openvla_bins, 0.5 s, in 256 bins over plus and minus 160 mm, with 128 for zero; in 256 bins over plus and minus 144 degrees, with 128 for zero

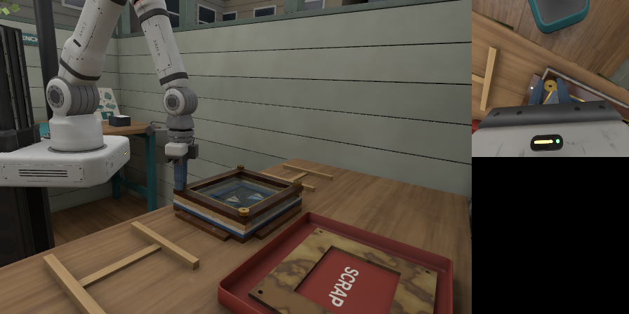R -152 74 749, -5 97 25, 13 -25 96, 25. Base. Camera 351, 5 -96 -26

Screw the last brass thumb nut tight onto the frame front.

128 128 128 129 107 122 92 128 128 128
